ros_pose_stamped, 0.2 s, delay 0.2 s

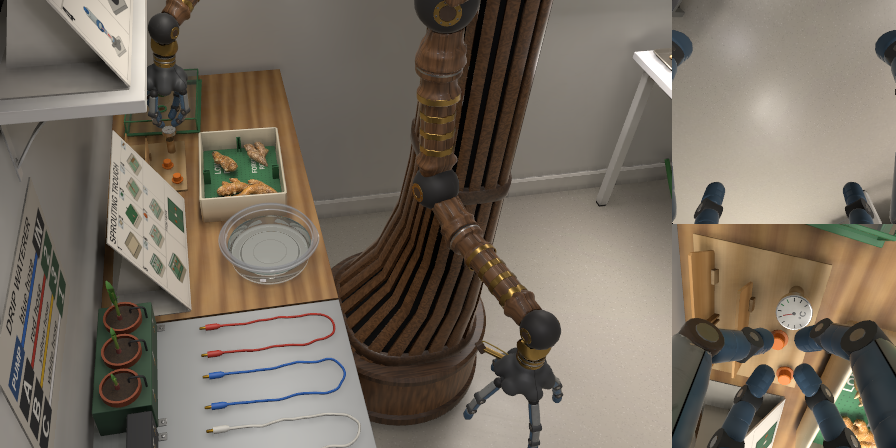R 681 -316 929, 11 3 -99, -81 58 -8, 33, tips 0 -27 178, 27 0 179, 0 26 179, -27 0 179. L -43 679 716, 0 0 -100, 0 -100 0, 195, tips 0 110 179, 110 0 179, 0 -110 179, -110 0 179. Base. Camera 586 1461 2138, -17 -71 -69, -98 21 2
right_pose: {position: {x: 0.6808, y: -0.3164, z: 0.9289}, orientation: {x: -0.461, y: 0.886, z: -0.012, w: 0.058}}
right_gripper: {position: 0.0334}
right_thumb: {thumb_x: 0.0000, thumb_y: -0.0265, thumb_z: 0.1784}
right_index: {index_x: 0.0269, index_y: 0.0000, index_z: 0.1789}
right_middle: {middle_x: 0.0005, middle_y: 0.0265, middle_z: 0.1793}
right_ring: {ring_x: -0.0272, ring_y: 0.0003, ring_z: 0.1791}
left_pose: {position: {x: -0.0429, y: 0.6785, z: 0.7158}, orientation: {x: -1.000, y: 0.000, z: 0.001, w: 0.001}}
left_gripper: {position: 0.1954}
left_thumb: {thumb_x: 0.0000, thumb_y: 0.1097, thumb_z: 0.1789}
left_index: {index_x: 0.1098, index_y: 0.0000, index_z: 0.1788}
left_middle: {middle_x: 0.0000, middle_y: -0.1098, middle_z: 0.1788}
left_ring: {ring_x: -0.1098, ring_y: 0.0000, ring_z: 0.1788}
base: {forward: 0.0000, left: 0.0000, turn_left: 0.000}

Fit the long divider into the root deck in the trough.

right_pose: {position: {x: 0.7544, y: -0.2947, z: 0.9165}, orientation: {x: -0.411, y: 0.908, z: -0.029, w: 0.073}}
right_index: {index_x: 0.0267, index_y: 0.0000, index_z: 0.1789}
right_middle: {middle_x: 0.0005, middle_y: 0.0263, middle_z: 0.1793}
right_ring: {ring_x: -0.0266, ring_y: 0.0003, ring_z: 0.1788}
left_pose: {position: {x: -0.0432, y: 0.6787, z: 0.7156}, orientation: {x: -1.000, y: 0.000, z: 0.001, w: 0.001}}
base: {forward: 0.0001, left: 0.0000, turn_left: 0.000}
